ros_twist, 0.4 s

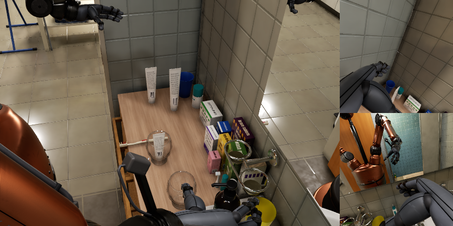R 495 -319 468, 44 75 -49, 86 -51 -1, 81, tips 13 -10 103, 18 89 104, 3 90 105, -11 90 102. L 418 361 435, 76 -50 -41, -49 -86 13, 81, tips 13 31 89, 18 -110 90, 3 -111 91, -11 -111 88. Camera 355 -568 860, 19 74 -65, 97 -24 1

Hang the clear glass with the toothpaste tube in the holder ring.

right_twist: {linear: {x: 0.000, y: 0.000, z: 0.000}, angular: {x: 0.00, y: 0.00, z: 0.00}}
right_gripper: {position: 0.081}
right_thumb: {thumb_x: 0.000, thumb_y: 0.000, thumb_z: 0.000}
right_index: {index_x: 0.000, index_y: 0.000, index_z: 0.000}
right_middle: {middle_x: 0.000, middle_y: 0.000, middle_z: 0.000}
right_ring: {ring_x: 0.000, ring_y: 0.000, ring_z: 0.000}
left_twist: {linear: {x: 0.039, y: -0.071, z: -0.193}, angular: {x: 0.16, y: 0.08, z: -0.06}}
left_gripper: {position: 0.081}
left_thumb: {thumb_x: 0.000, thumb_y: 0.000, thumb_z: 0.000}
left_index: {index_x: 0.000, index_y: 0.000, index_z: 0.000}
left_middle: {middle_x: 0.000, middle_y: 0.000, middle_z: 0.000}
left_ring: {ring_x: 0.000, ring_y: 0.000, ring_z: 0.000}
